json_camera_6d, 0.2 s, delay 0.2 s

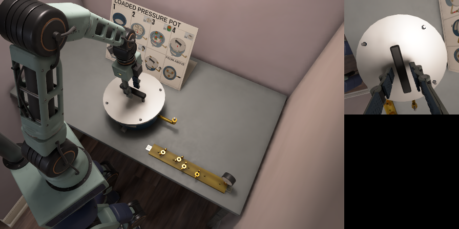R -155 -101 1073, -1 48 88, 48 -77 42, 40. Camera 1072, 0 -48 -88
{"arm": {"position": [-0.155, -0.101, 1.073], "rotation": [-0.879, -0.422, 0.224, 0.477, -0.770, 0.423], "gripper": 0.040}}

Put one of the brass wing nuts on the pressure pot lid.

{"arm": {"position": [-0.140, -0.100, 1.018], "rotation": [-0.854, -0.460, 0.244, 0.521, -0.749, 0.409], "gripper": 0.040}}
